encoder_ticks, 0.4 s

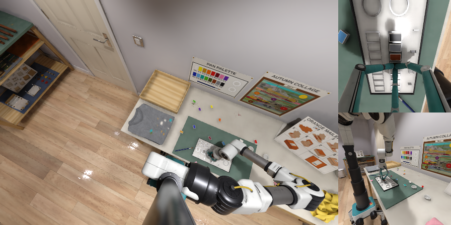R joints 60 69 -109 119 -124 49 94, 254 -237 837, 1 14 -99, -85 52 6, 2, tips 0 -8 196, 5 5 197, -5 5 198. Torso joints 540. Base. Camera 22 13 2039, 33 15 -93, 40 -92 0
2728,2828,803,3399,634,2611,3113,2,0,-8,196,5,5,197,-5,5,198,540,0,0,2048

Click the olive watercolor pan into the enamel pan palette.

2751,2835,788,3411,646,2617,3105,0,0,-8,198,6,3,197,-3,2,197,540,0,0,2048
